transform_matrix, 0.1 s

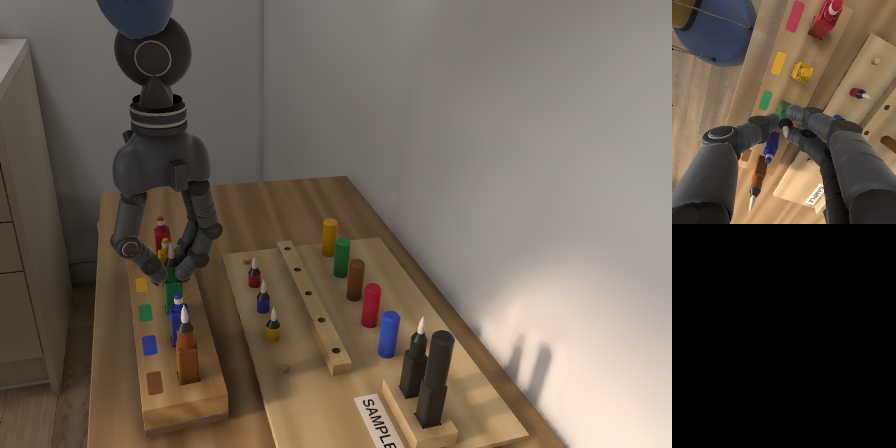R 594 -17 112, 0 0 -100, 84 55 0, 5, tips 0 -17 178, 15 11 177, -15 10 176. Camera 718 -651 517, 11 87 -47, 99 -9 6
matrix: -0.548 0.836 -0.004 0.594 0.836 0.548 0.001 -0.017 0.003 -0.003 -1.000 0.112; gripper: 0.005; thumb: 0.000 -0.017 0.178; index: 0.015 0.011 0.177; middle: -0.015 0.010 0.176

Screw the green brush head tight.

matrix: -0.550 0.835 -0.003 0.594 0.835 0.550 0.001 -0.017 0.002 -0.002 -1.000 0.112; thumb: 0.000 -0.016 0.178; index: 0.015 0.012 0.176; middle: -0.015 0.011 0.176
